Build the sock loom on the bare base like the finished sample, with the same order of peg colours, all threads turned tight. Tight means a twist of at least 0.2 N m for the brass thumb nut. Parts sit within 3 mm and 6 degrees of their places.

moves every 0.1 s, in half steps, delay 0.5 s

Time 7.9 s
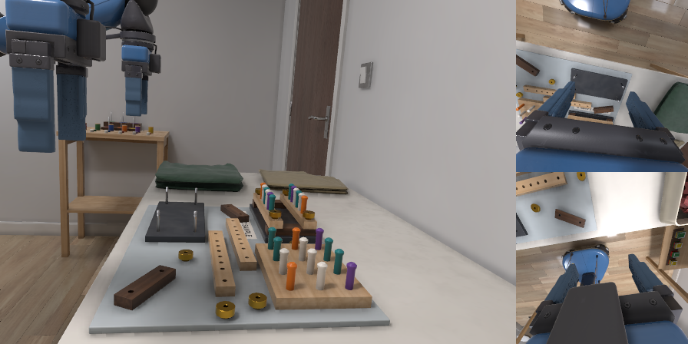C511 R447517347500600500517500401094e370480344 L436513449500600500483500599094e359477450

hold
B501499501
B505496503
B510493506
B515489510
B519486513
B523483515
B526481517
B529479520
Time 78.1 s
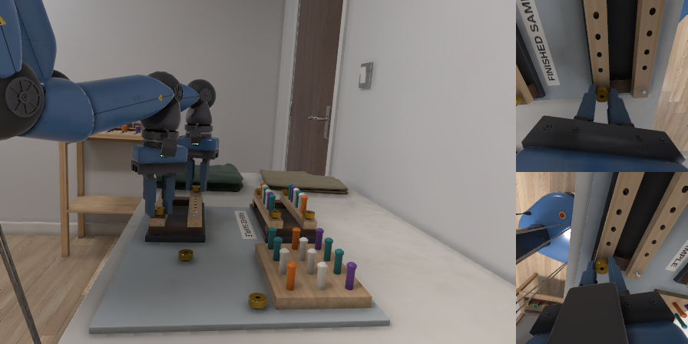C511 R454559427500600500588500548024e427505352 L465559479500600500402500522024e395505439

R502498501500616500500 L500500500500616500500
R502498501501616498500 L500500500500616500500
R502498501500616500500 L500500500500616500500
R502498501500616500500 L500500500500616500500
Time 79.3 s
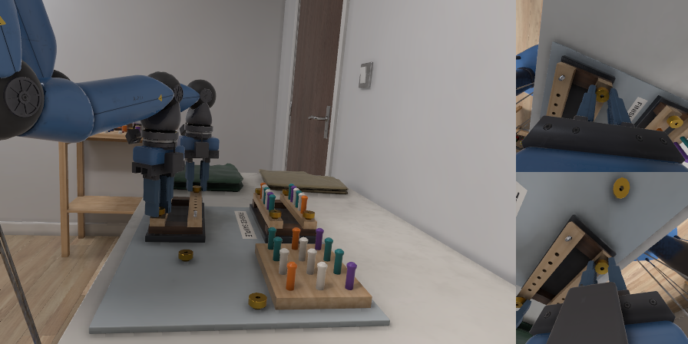C511 R454559427500600500435500424024e427505352 L465559479500600500599500515024e395505440

hold
hold
hold
hold
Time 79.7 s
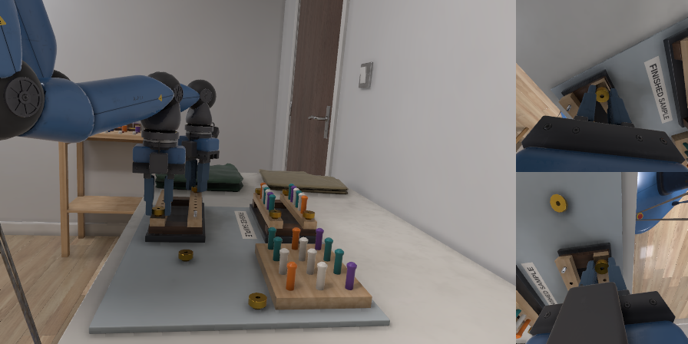C511 R454559427500600500400500491024e427505352 L465559479500600500581500441024e395505439

hold
R498496499 L498502499
hold
hold
L500500500
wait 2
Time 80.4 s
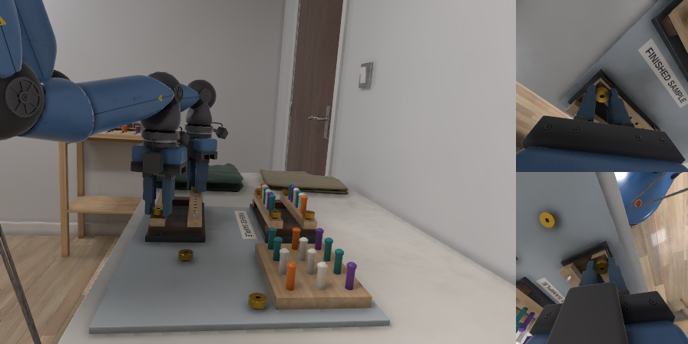C511 R454559427500600500400500510024e427505352 L465559479500600500569500428024e395505440

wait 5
R498496499500500500510 L500500500500500500510
R498496499500500500509 L500500500500500500509
hold
hold
L498498499
hold
R501500498500490500500 L498500499500490500500
R501500498500450500500 L500502500500450500500
R500500500500410500500 L500502500500410500500
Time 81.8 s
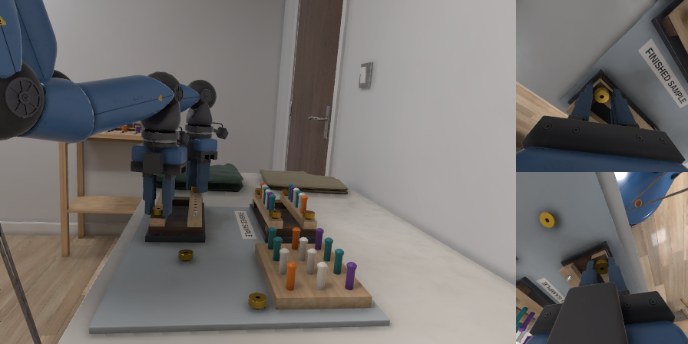C511 R454559427500600500400500510026e427505352 L465559479500600500569500428034e395505440

R500500500500394500500 L500500500500394500500
R500500500500390500500 L498500499500390500500
R500500500500390500500 L500500500500390500500
R500500500500390500500 L500498500500390500500
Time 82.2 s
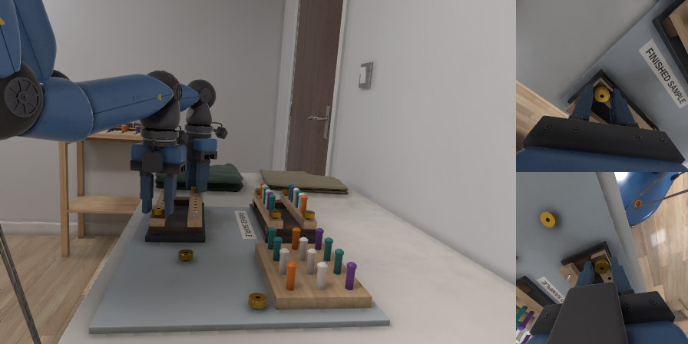C511 R454559427500600500400500506033e427505351 L465559479500600500571500430033e395505439

R500500500500390500500 L500498500500390500500
R500498500500392500500 L500500500500392500500
R500498500500392500500 L500500500500392500500
R500500500500400500500 L500500500500400500500
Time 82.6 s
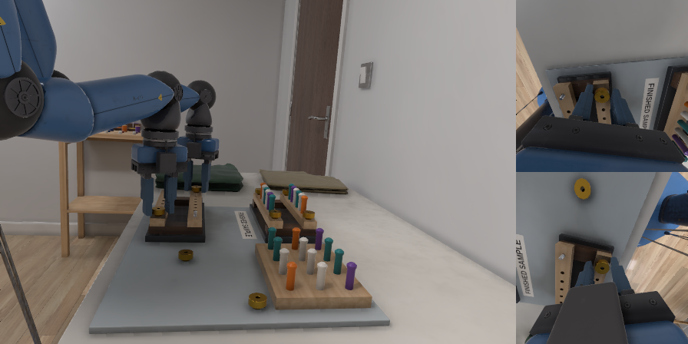C511 R454559427500600500430500429033e427505352 L465559479500600500600500508033e395505439

R500500500500442500500 L501498498500442500500
R500500500500482500500 L499498497500482500500
hold
hold
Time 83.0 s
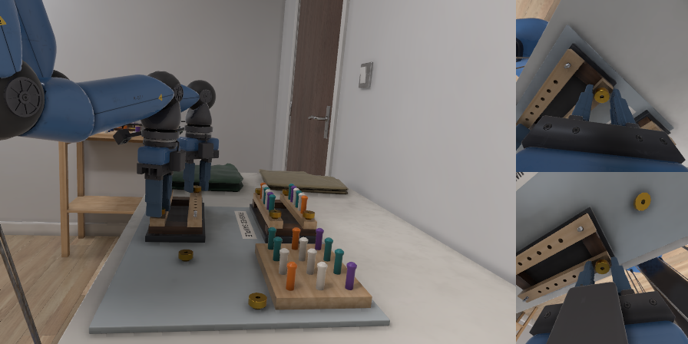C511 R454559427500600500496500400033e427505352 L465559479500600500569500573033e395505439

R498498499500500500485 L500500500500500500485
hold
R500500500
hold
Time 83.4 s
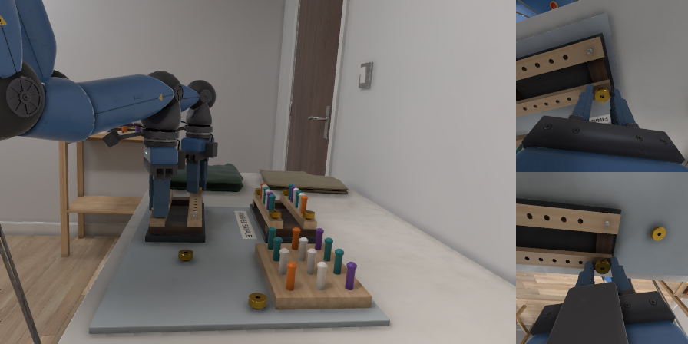C511 R454559427500600500541500409033e428505352 L465559479500600500528500596033e395505439

hold
hold
R500500500501512498493 L500500500500512500493
R500500500501554498504 L500500500500554500504
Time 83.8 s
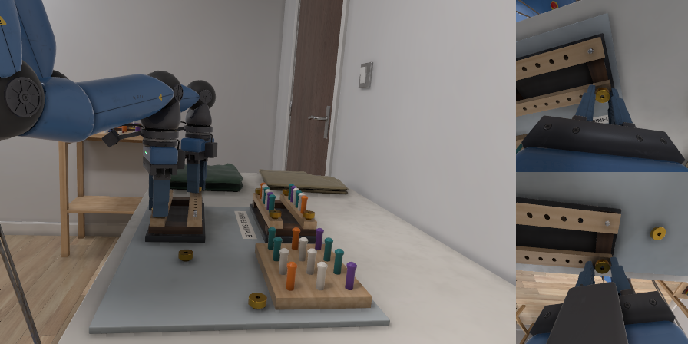C511 R454559427500600500542500409026e427505352 L465559479500600500528500596025e395505439

R500500500500594500500 L500500500500594500500
R500500500500610500500 L500500500500610500500
R500500500500612500500 L500500500500612500500
R500500500500608500500 L500500500500608500500
R500500500500602500500 L500500500500602500500
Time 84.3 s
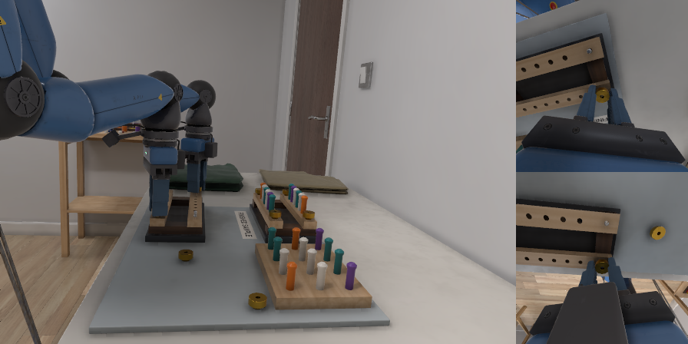C511 R454559427500600500538500408024e427505352 L465559479500600500532500595024e395505439

R500500500500592500500 L500500500500592500500
R500500500500582500500 L500500500500582500500
R500500500500572500500 L500500500502572501500
R500500500500562500500 L500500500502562501500
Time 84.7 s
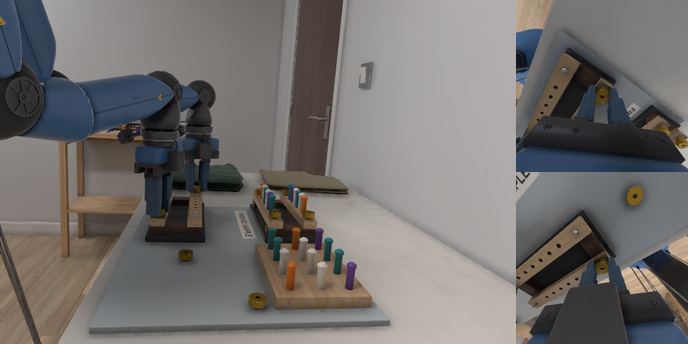C511 R454559427500600500462500407024e427505352 L465559479500600500589500545024e395505439

R500500500500550500500 L500500500500550500500
R500500500500540500500 L500500500500540500500
R500500500500532500500 L500500500500532500500
R500500500500524500500 L498500499500524500500
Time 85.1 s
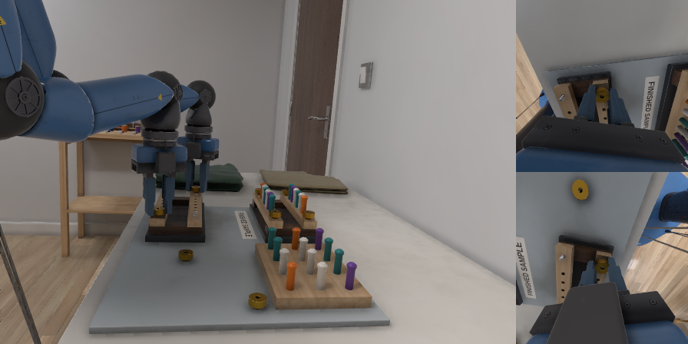C511 R454559427500600500408500460024e427505352 L465559479500600500595500470025e395505439

R500500500500512500500 L498500499500512500500
L500500500500504500500
hold
hold
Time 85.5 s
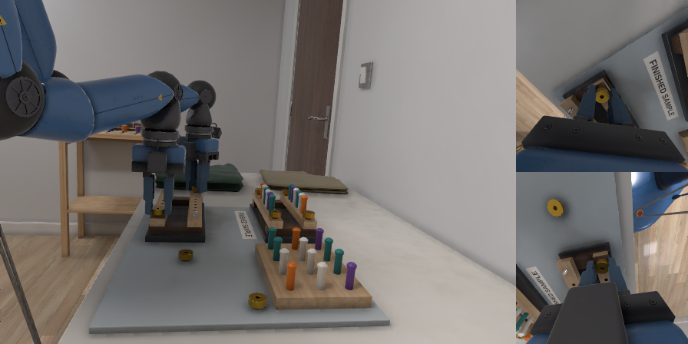C511 R454559427500600500400500494025e427505352 L465559479500600500579500439025e395505439

hold
hold
hold
R500502500
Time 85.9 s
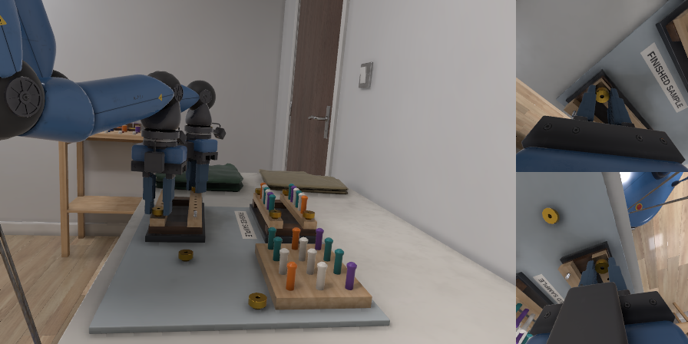C511 R454559427500600500400500502025e427505352 L465559479500600500574500433025e395505439

hold
hold
L500500500500500500510
L500500500500500500508
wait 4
L500498500500490500500
L500498500500450500500
L500500500500410500500
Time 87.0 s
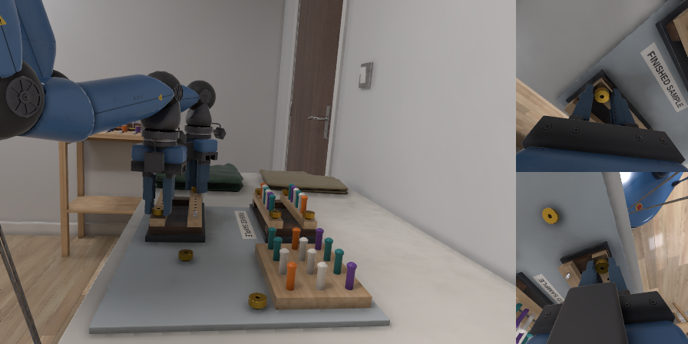C511 R454559427500600500400500502025e428505352 L465559479500600500574500432033e395505439

L500500500500396500500
L500500500500394500500
L500500500500392500500
L500500500500392500500
L500500500500394500500
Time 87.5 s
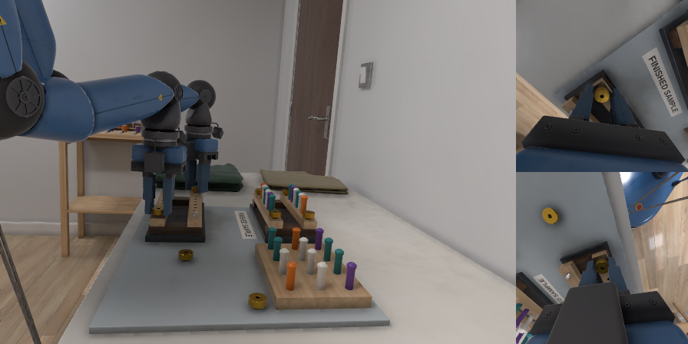C511 R454559427500600500400500502025e428505352 L465559479500600500589500454033e395505439

L500500500500394500500
L500500500500394500500
L500498500500392500500
L500498500500392500500
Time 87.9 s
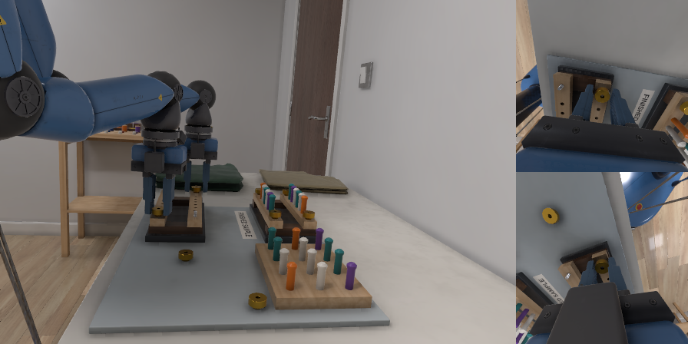C511 R454559427500600500400500502025e427505352 L465559479500600500597500524033e395505439

L500500500500404500500
L500500500500444500500
L500500500500482500500
hold
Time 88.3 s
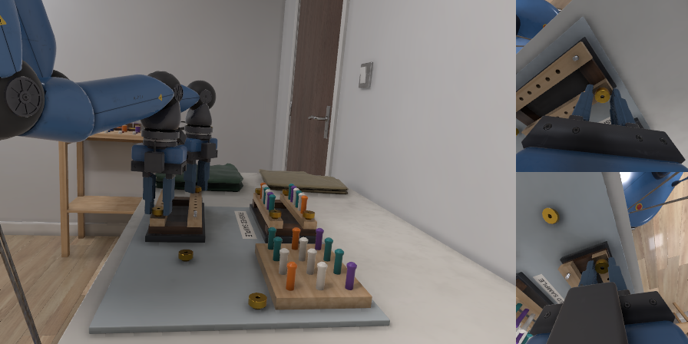C511 R454559427500600500400500502025e427505352 L465559479500600500540500592033e395505439

L500500500500500500500
hold
L500500500500500500485
hold
